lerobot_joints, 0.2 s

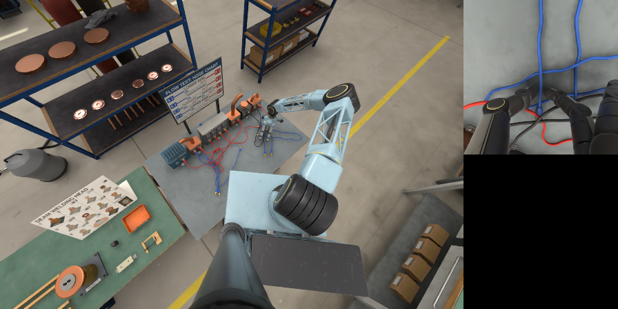R joints 29 92 40 80 -80 40 -122, 749 -25 23, 0 0 -100, -98 20 0, 10, tips 0 -18 175, 30 123 159, 0 15 177, -30 124 158. Torso joints 903. Base. Head 5 68. Camera -2 209 1179, 38 4 -92, 10 -100 0
{"j1.pos": 29.2, "j2.pos": 91.5, "j3.pos": 39.8, "j4.pos": 79.8, "j5.pos": -80.4, "j6.pos": 40.2, "j7.pos": -121.8, "grip.pos": 7, "thumb_x.pos": 0.0, "thumb_y.pos": -18.1, "thumb_z.pos": 174.9, "index_x.pos": 30.3, "index_y.pos": 122.6, "index_z.pos": 159.0, "middle_x.pos": 0.0, "middle_y.pos": 15.1, "middle_z.pos": 177.2, "ring_x.pos": -30.3, "ring_y.pos": 123.6, "ring_z.pos": 157.8, "t1.pos": 902.7, "forward.pos": 0.0, "left.pos": 0.0, "turn_left.pos": 0.0, "pan.pos": 5.5, "tilt.pos": 67.5}

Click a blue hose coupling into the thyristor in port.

{"j1.pos": 29.2, "j2.pos": 91.5, "j3.pos": 39.8, "j4.pos": 79.9, "j5.pos": -80.5, "j6.pos": 40.0, "j7.pos": -121.7, "grip.pos": 9, "thumb_x.pos": 0.0, "thumb_y.pos": -19.7, "thumb_z.pos": 175.5, "index_x.pos": 30.3, "index_y.pos": 125.6, "index_z.pos": 156.0, "middle_x.pos": 0.0, "middle_y.pos": 17.6, "middle_z.pos": 178.0, "ring_x.pos": -30.3, "ring_y.pos": 124.5, "ring_z.pos": 156.9, "t1.pos": 902.8, "forward.pos": 0.1, "left.pos": 0.0, "turn_left.pos": 0.0, "pan.pos": 5.3, "tilt.pos": 67.5}
